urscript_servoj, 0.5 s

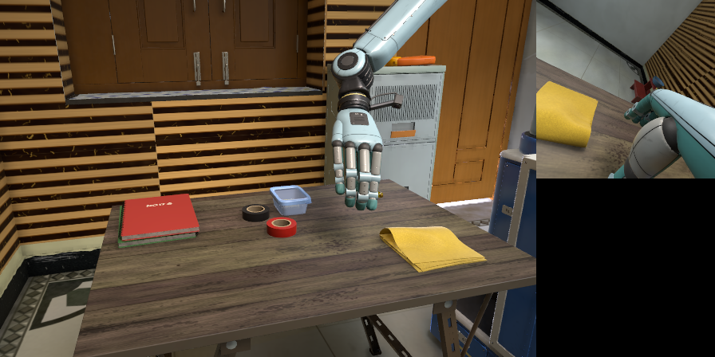R joints -93 16 52 65 60 46 -114, 78 689 646, -8 7 -99, -95 30 9, 114, tips 18 -13 147, 24 117 150, 5 119 149, -15 119 145, -33 118 125. Camera -599 1057 911, 92 -25 -30, -26 -97 -1
servoj([-1.6208, 0.2747, 0.9097, 1.1370, 1.0482, 0.7959, -1.9875])
rq_move(2)
set_thumb([0.018, -0.013, 0.147])
set_index([0.024, 0.117, 0.150])
set_middle([0.005, 0.119, 0.149])
set_ring([-0.015, 0.119, 0.145])
set_little([-0.033, 0.118, 0.125])

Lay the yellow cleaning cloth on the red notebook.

servoj([-1.7148, 0.2044, 0.9725, 1.2303, 0.9625, 0.8858, -2.1180])
rq_move(17)
set_thumb([0.018, -0.007, 0.147])
set_index([0.025, 0.121, 0.149])
set_middle([0.005, 0.118, 0.149])
set_little([-0.034, 0.119, 0.125])
